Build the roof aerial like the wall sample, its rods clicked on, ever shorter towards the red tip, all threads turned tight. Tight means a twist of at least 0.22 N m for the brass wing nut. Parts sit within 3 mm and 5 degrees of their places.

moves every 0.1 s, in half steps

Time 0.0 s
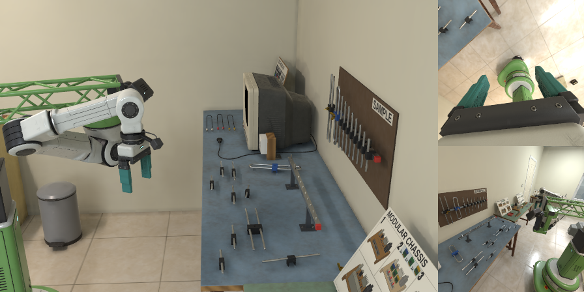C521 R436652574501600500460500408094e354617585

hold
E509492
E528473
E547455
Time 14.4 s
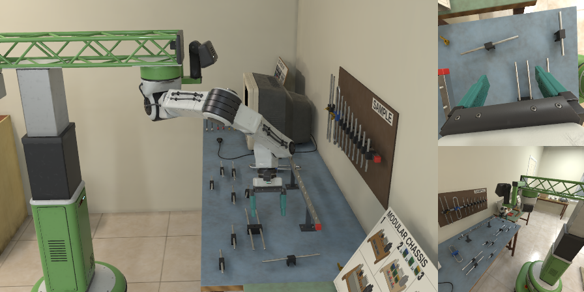C521 R537710627500593463400497492094e498602599

R480494550484506499500e544524529
R489496530490502500500e530512523
R496498511496502501500
hold
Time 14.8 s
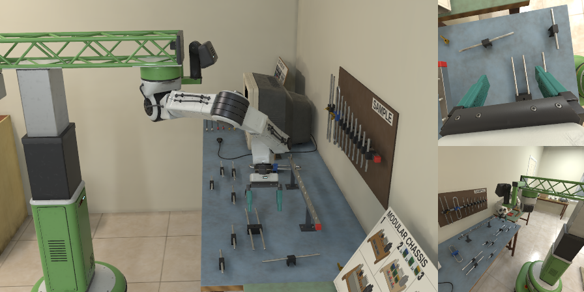C521 R535709634499589455400497496094e504605603

R500500500500500500500
hold
R499490506
R495472519
R490480538500500500482
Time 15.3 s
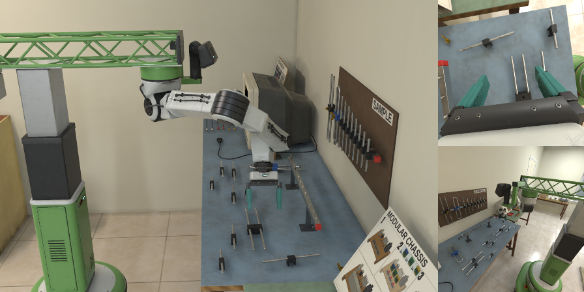C521 R534707636500589455400497496094e505604604

R486514557
R482548570502502498500
R480562571e542584529
R479566565
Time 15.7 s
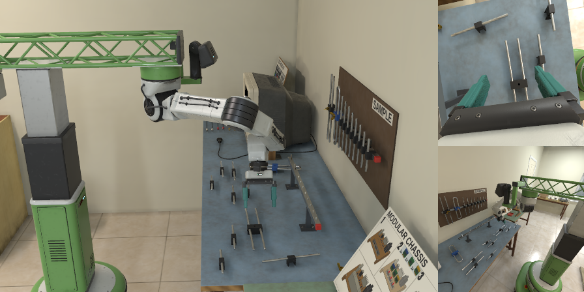C521 R531714649500590456400498496088e513614610

R480566558500500498500e515614516
R485560543e499610506
R490552522500502498500e488588500
R495536507e487554498
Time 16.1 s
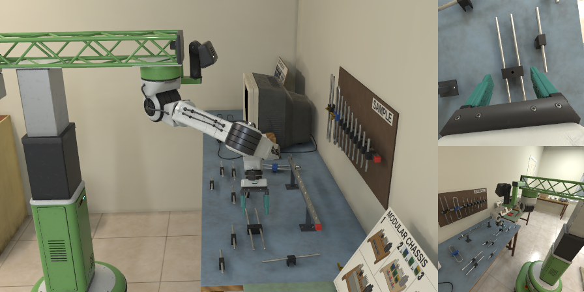C521 R528727658501590455400499497076e515635613

hold
hold
R500498500
hold
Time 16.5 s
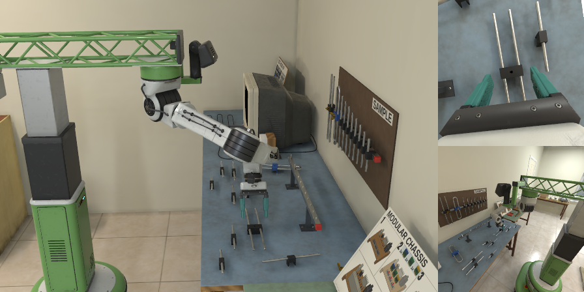C521 R528729658501590455400500497076e514638612

R500504500
R501522494e486526492
R502540487e475544486
R500542486e476542488
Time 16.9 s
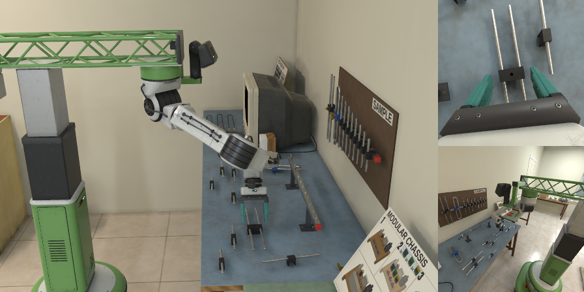C521 R528735656501590456400500497076e511643611

R500534490
R501520494
hold
hold
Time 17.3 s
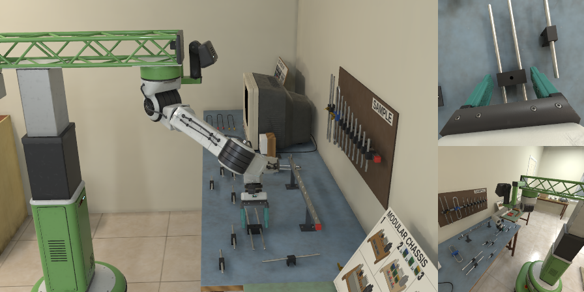C521 R528738655501590455400500497076e509646611

R500498500502500500469
hold
hold
hold
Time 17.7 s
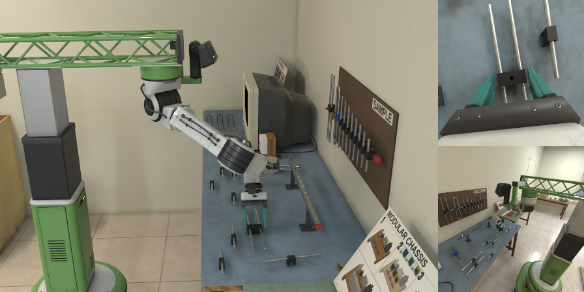C521 R528738655501590456400500497060e509646610

hold
hold
hold
hold
R500476500
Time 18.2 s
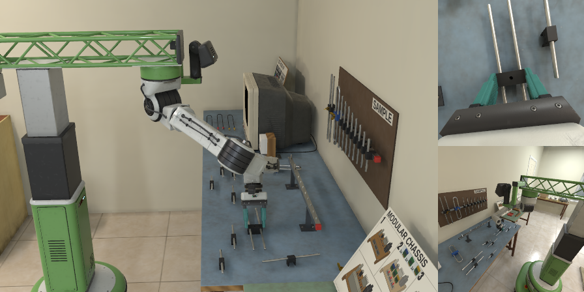C521 R528738655501590456400500497055e509646610

R500448502500498498500
R504422510500486500500
R510412521498472500500
R520418545498464500500
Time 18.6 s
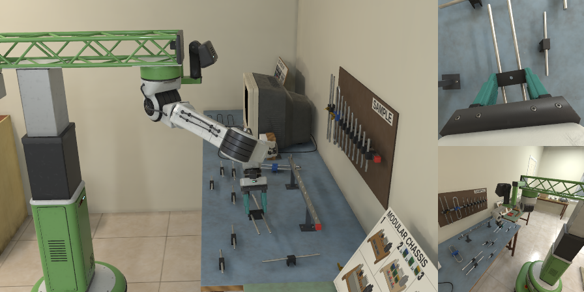C521 R530721658508590456401500484055e511637609

R530434570500464500500
R537452587500464500500
R539466593500464500500
R540476599500462500500
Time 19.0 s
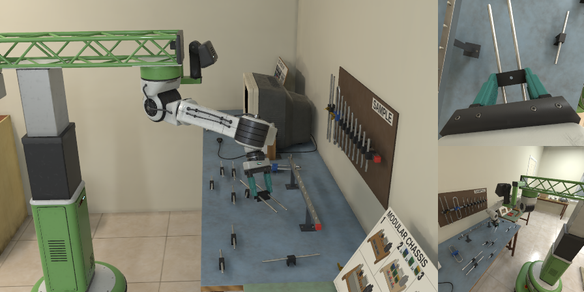C521 R538712677519590460409500458055e522630621

R540482601500462500500
R540484601500464500500
R540484601502464500500
R540482601502462500500
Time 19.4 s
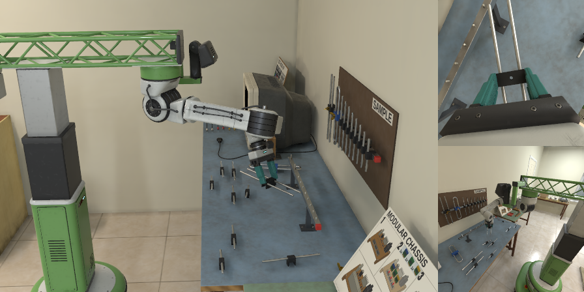C521 R547709698528590466424500435055e532628638

R540482601500462500500
R540482601500464500500
R540482601502464500500
R538482601502462500500
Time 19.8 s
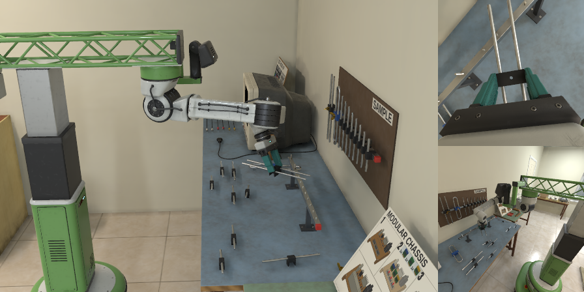C521 R556705719536590475444499417055e537626654

R538482601502462498500
R538482601502464498500
R538482601502464500500
R538482601500462500500
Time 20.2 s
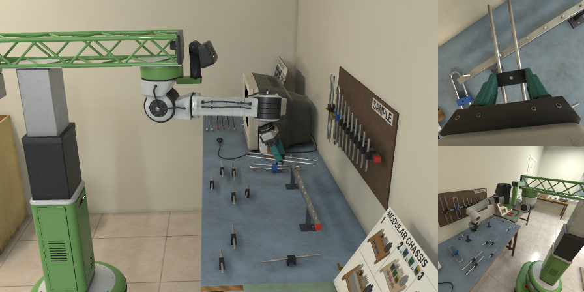C521 R564702741541590486469500405055e539624668

R538484599500462500500
R535484597502464500500
R534486591502466500500
R527494572502472498500
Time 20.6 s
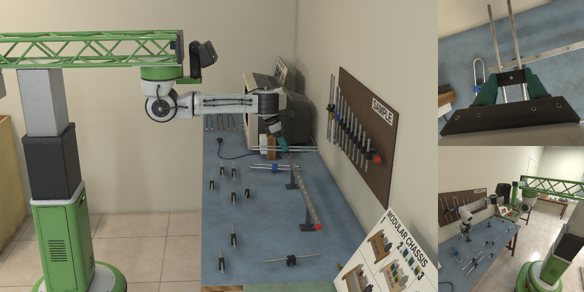C521 R572699761543590497494500400055e539624682

R519502550502480498500
R510504525
R503502508500496500500
hold
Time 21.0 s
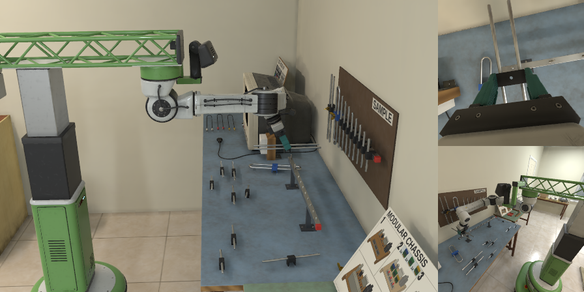C521 R574700766544590501501500400055e538625686

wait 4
R500498498
hold
hold
hold
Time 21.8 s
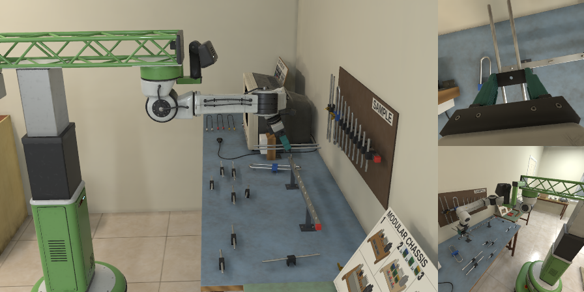C521 R574700765544590501501500400055e539625686

R519510503
R535522504
R529532503
R513532502
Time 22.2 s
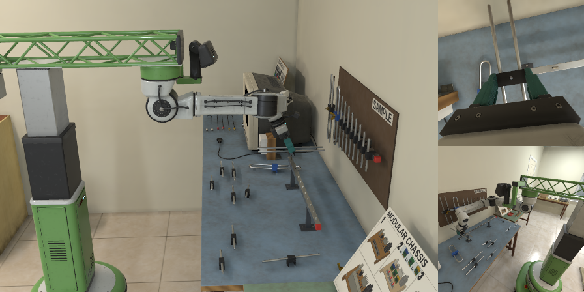C521 R579704766544590500501500400055e538628688

R502520500
R500506500
R500498500
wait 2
R500502500
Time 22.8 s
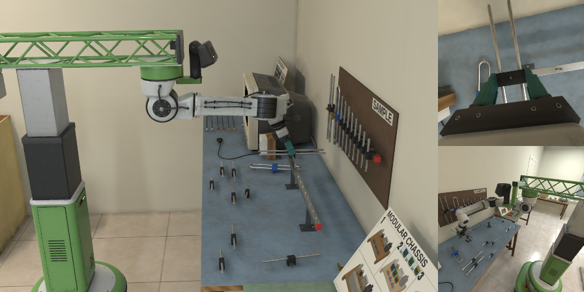C521 R579707766544590501501500400055e538629688

R500506500
R498510500
R498510500
R500512500
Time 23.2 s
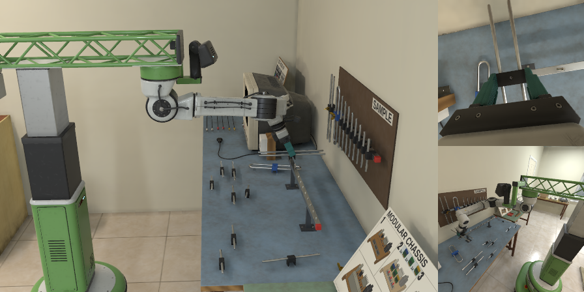C521 R579708766544590500501500400055e538630688

R500516500
R500500500
hold
hold
hold
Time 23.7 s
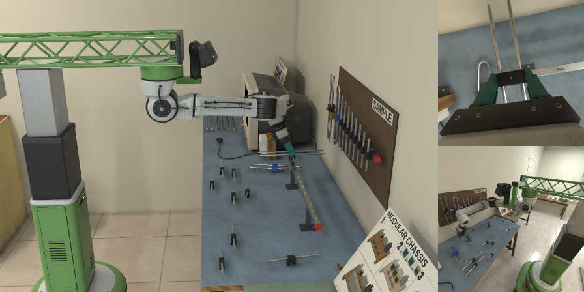C521 R579708766544590501501500400055e538630688

hold
hold
R498474498
R491452497
R473456497
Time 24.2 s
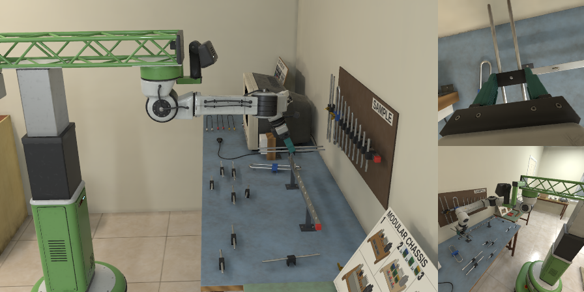C521 R578702766544590501501500400055e538627687

R459478497
R469490499
hold
hold
hold
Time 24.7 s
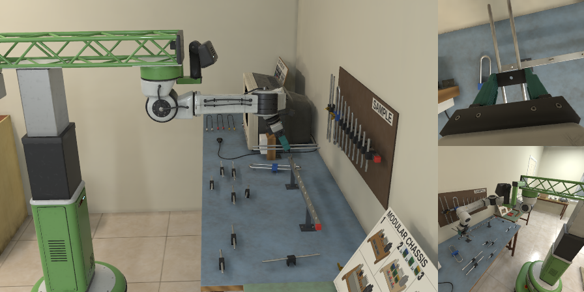C521 R573700765544590500501500400055e538625686

hold
hold
hold
R498500500
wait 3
R522506500
R541516501500498502500
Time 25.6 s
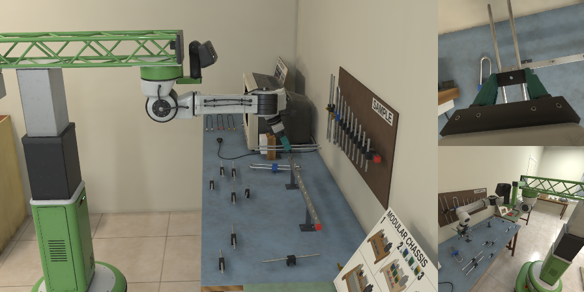C521 R576701766544590500501500400055e538626686

R533528500
R514532502
R504522501
hold
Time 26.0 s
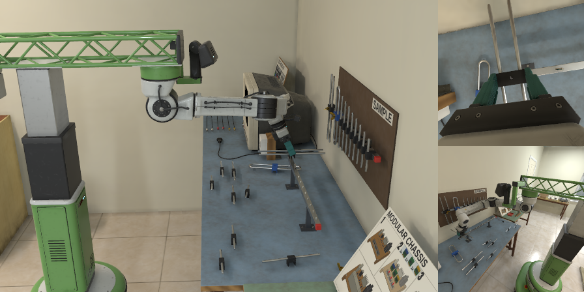C521 R579707766543590501502500400055e538630688

hold
hold
R500502498
R500506498
R500510500
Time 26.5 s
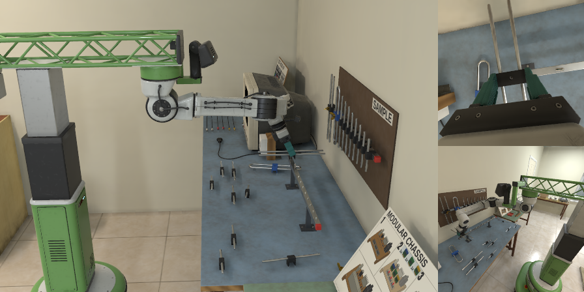C521 R579708766543590501502500400055e538630687

R500510500
R498510500
R498512500
R498512500
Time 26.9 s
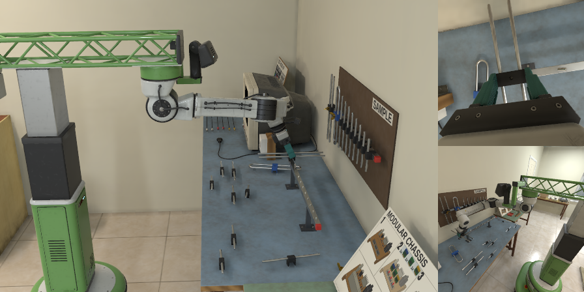C521 R579710766543590501502500400055e538631688

R500512500
R500510500
R500510500
R498510500
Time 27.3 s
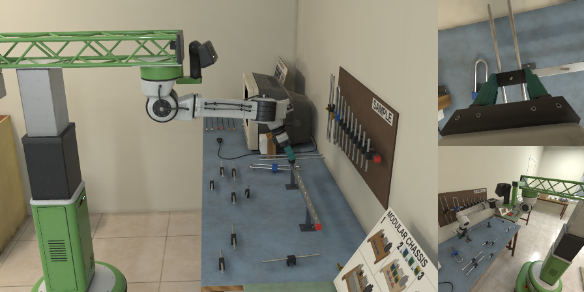C521 R579713766543590501502500400055e537633688

R498510500
R498510500500500500500
R498510500
hold
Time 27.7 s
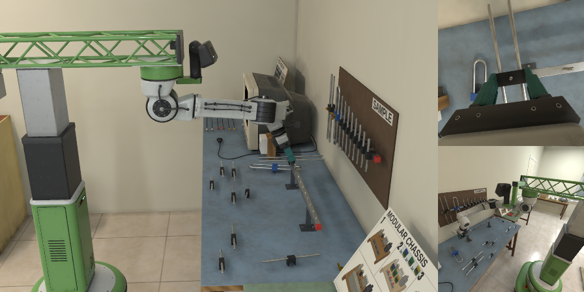C521 R579714766544590501502500400055e537634689

hold
R498502500500500500515
hold
hold
hold
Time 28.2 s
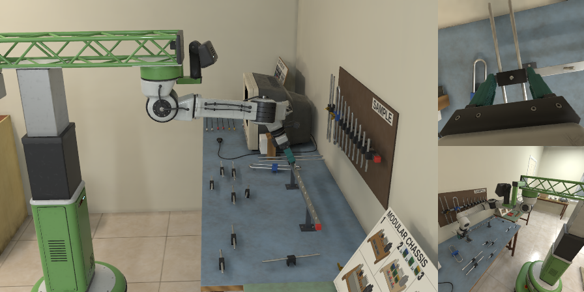C521 R579715766544590501502500400068e537634689

R502498498
hold
hold
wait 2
R489474508
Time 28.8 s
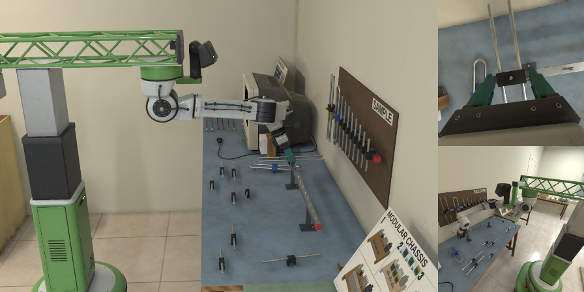C521 R579714766544590501502500400070e537634689

R477452522500502498506
R464456551499506496500
R455476577499510494500
R451492594499512492500
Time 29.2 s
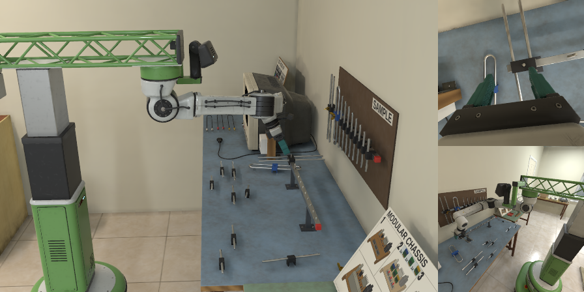C521 R572707776546589499498500400070e536630698

R451504594501512492500
R455526589501512492500
R461546578499512492500
R473570553499510492500
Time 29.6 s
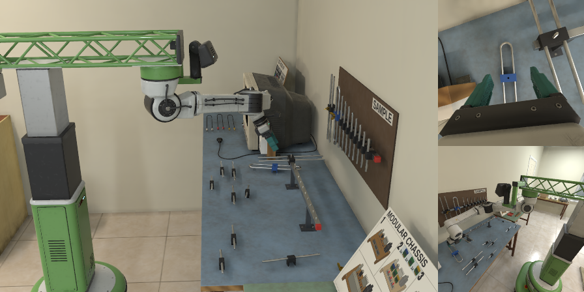C521 R563712794550586494488499401076e526634720

R486584525501510492500
R495578507501508494500
R500560500501506496500
R502532498
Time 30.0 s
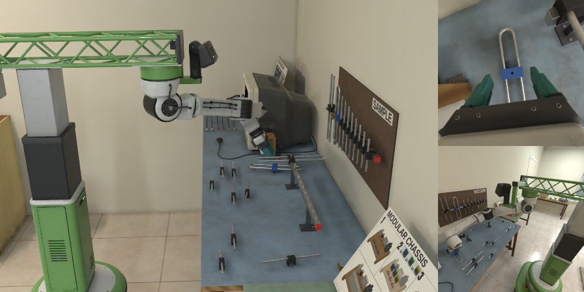C521 R561728798553584490482500402076e518644729

R500512500
hold
hold
hold
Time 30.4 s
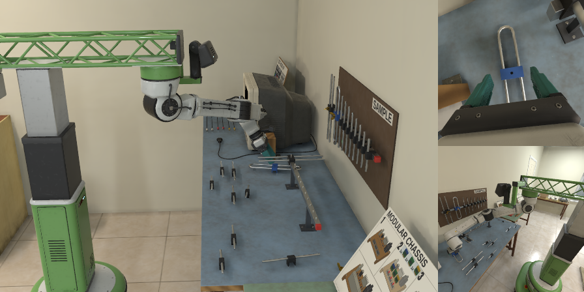C521 R561729798554584490482500402076e517645729

R508520497
R513540496
R514544498
R512532500500500498500
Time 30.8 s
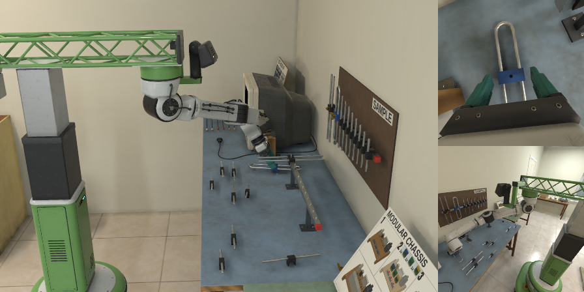C521 R564736797553584490482500402076e514649731

R506520499
hold
hold
R500498498500500500469
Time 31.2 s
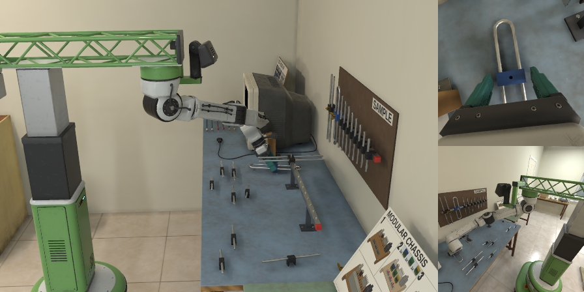C521 R564738797554584490482500402076e512651732

hold
hold
hold
hold
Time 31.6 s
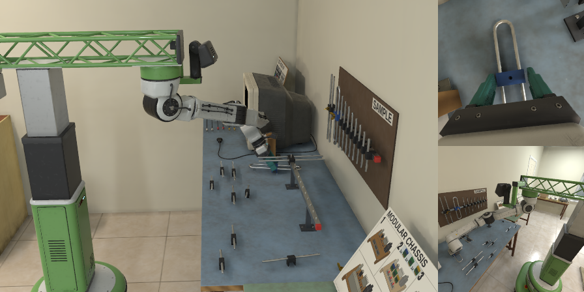C521 R564738797554584490482500402059e513650732

hold
hold
hold
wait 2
R500476500
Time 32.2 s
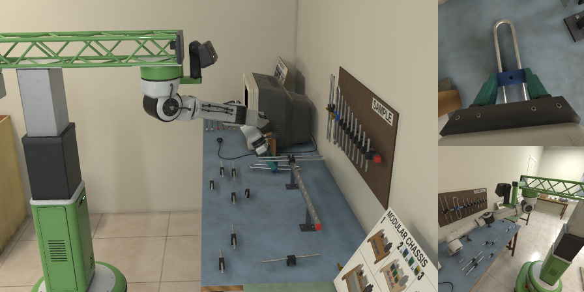C521 R564738797554584490482500402055e513650732

R500448502
R502420500500498500500
R499406496500494500500
R503398483500494500500
